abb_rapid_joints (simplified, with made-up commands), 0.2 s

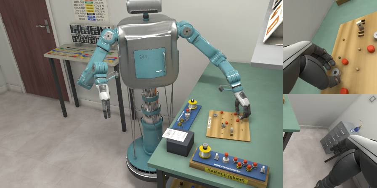R joints 31 35 -13 118 30 -96 26, 492 -283 1021, 0 0 -100, 100 0 0, 96, tips 15 -12 123, 21 106 124, 4 106 125. L joints 5 46 -3 96 27 -60 33, 460 470 856, 0 -1 -100, -93 -37 0, 26, tips 15 -27 124, 24 -68 125, 6 -68 126. Torso joints 370. Base. Camera 1696 -190 1778, -87 6 -49, 12 99 -7
T_ROB_R: MoveAbsJ [30.8,34.9,-13.1,118.4,30.5,-96.3,26.0], v10, fine, tool0;
T_ROB_R: g_MoveTo 96.0;
T_ROB_R: Set_thumb [15.0,-12.0,123.1];
T_ROB_R: Set_index [21.2,105.6,124.3];
T_ROB_R: Set_middle [4.0,106.3,125.3];
T_ROB_L: MoveAbsJ [4.9,46.3,-3.0,96.3,27.3,-60.4,33.2], v10, fine, tool0;
T_ROB_L: g_MoveTo 26.3;
T_ROB_L: Set_thumb [15.2,-26.6,124.2];
T_ROB_L: Set_index [24.0,-68.0,125.0];
T_ROB_L: Set_middle [6.0,-67.9,125.6];
Set_torso [369.6];
Set_base [0.0,0.0,0.0];

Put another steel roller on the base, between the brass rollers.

T_ROB_L: MoveAbsJ [4.9,45.3,-3.6,94.5,26.4,-58.6,32.9], v60, fine, tool0;
T_ROB_L: g_MoveTo 26.5;
T_ROB_L: Set_thumb [15.0,-26.4,124.2];
T_ROB_L: Set_index [24.0,-68.1,124.9];
T_ROB_L: Set_middle [6.0,-67.8,125.7];
Set_base [0.0,0.1,0.0];
